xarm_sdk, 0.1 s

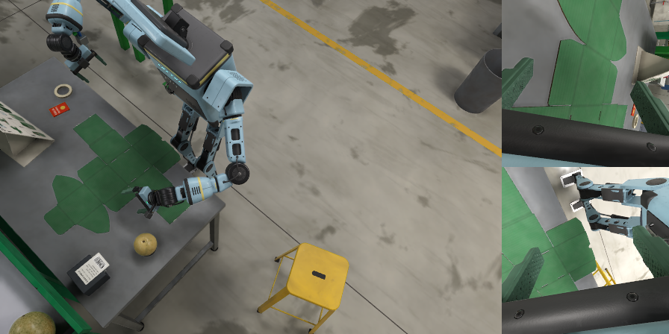R 327 -291 359, -36 16 -92, -93 6 37, 100. L 586 209 114, 51 -66 -55, 0 -64 77, 110. Base. Camera 772 908 1647, -40 -25 -88, -67 74 9
right.set_servo_cartesian([327.2, -291.2, 358.6, 157.9, 7.3, -96.9])
right.set_gripper_position(776)
left.set_servo_cartesian([586.3, 209.0, 114.4, 125.8, -19.0, 24.6])
left.set_gripper_position(850)
base.move(0.0, 0.0, 0.0)

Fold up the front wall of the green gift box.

right.set_servo_cartesian([326.4, -308.8, 313.7, 161.1, 15.1, -92.8])
right.set_gripper_position(525)
left.set_servo_cartesian([586.4, 207.1, 114.8, 125.9, -19.0, 24.5])
base.move(0.1, -0.2, 0.0)
